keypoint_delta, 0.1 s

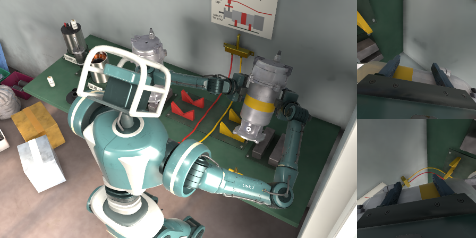R 355 1077 1052, -9 47 88, -28 84 -47, 80. L 267 1079 1117, 84 44 32, 28 -86 43, 82. Base. Camera 1328, -4 75 66, 100 6 0

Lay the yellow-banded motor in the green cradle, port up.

R476492520498515501483510484 L494490503498526500487514470 B500500500
